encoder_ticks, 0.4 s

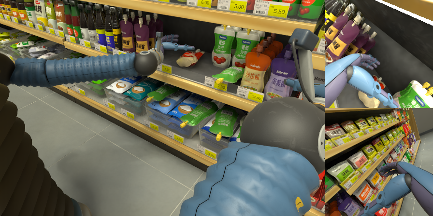R joints 30 25 -35 106 3 -32 110, 797 -17 657, 45 86 -26, 89 -46 0, 116, tips 15 -27 139, 23 111 142, 6 111 142, -11 111 137. L joints 3 19 5 97 112 53 -3, 674 614 520, 95 32 -4, 32 -95 0, 116, tips 15 24 140, 23 -109 142, 6 -108 142, -11 -109 137. Torso joints 208. Camera 468 -317 866, 10 81 -58, 99 -13 -2
2393,2328,1645,3250,2078,1683,3304,116,15,-27,139,23,111,142,6,111,142,-11,111,137,2085,2268,2100,3146,3328,2656,2009,116,15,24,140,23,-109,142,6,-108,142,-11,-109,137,208

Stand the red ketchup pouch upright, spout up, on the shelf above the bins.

2393,2328,1645,3250,2078,1683,3304,116,15,-27,139,23,111,142,6,111,142,-11,111,137,2134,2244,2114,3124,3392,2725,1881,116,15,27,139,23,-110,142,6,-111,142,-10,-111,137,208
